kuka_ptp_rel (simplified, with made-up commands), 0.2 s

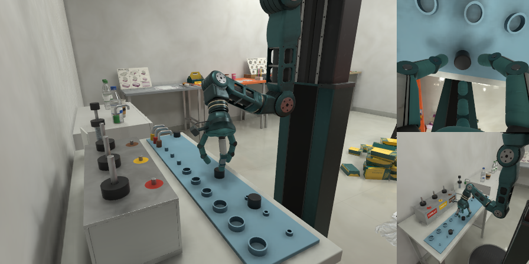R joints 5 -9 125 39 -101 117, 334 47 63, 1 0 -100, -32 -95 0, 55, tips 0 -36 152, 31 18 152, -31 18 152. Torso joints 698. Base. Camera 660 612 376, -40 -86 -31, -90 43 -4

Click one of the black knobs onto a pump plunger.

PTP_REL {A1 -0.03, A2 -0.14, A3 -0.04, A4 0.03, A5 -0.06, A6 -0.58}
GRIP(55.0)
